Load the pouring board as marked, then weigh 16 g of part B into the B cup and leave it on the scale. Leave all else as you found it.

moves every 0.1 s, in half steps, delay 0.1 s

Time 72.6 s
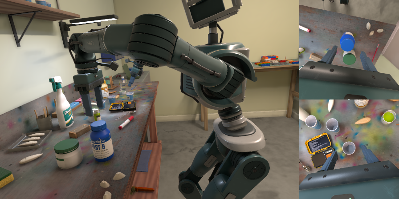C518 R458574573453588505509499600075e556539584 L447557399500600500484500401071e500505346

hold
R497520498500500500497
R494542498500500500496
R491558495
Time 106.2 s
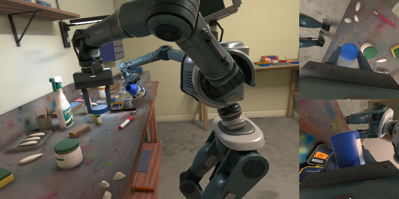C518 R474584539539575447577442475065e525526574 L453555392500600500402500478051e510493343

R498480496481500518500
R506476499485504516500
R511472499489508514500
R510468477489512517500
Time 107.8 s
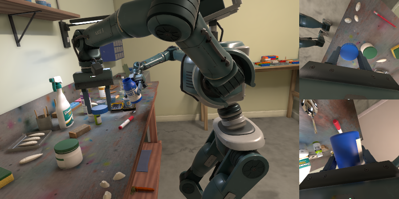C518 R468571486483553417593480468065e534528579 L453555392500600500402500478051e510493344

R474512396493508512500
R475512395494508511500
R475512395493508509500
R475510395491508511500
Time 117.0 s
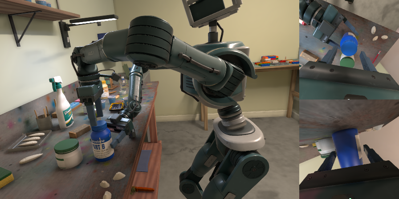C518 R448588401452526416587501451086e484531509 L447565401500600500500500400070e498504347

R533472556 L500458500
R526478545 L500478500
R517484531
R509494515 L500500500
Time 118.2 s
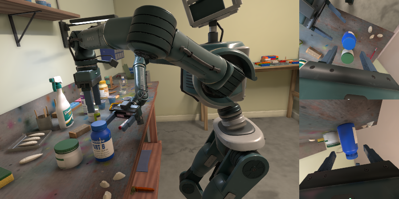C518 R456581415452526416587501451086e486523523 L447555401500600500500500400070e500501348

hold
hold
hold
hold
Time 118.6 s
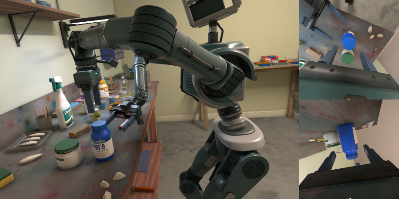C518 R456581415452526416587501451086e486523523 L447555401500600500500500400070e500501348

hold
hold
hold
hold
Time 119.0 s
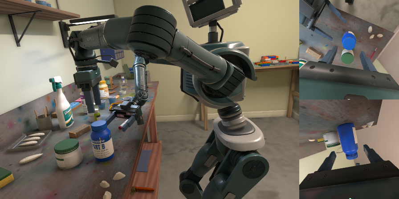C518 R456581415452526416587501451086e486523523 L447555401500600500500500400070e500501348

done
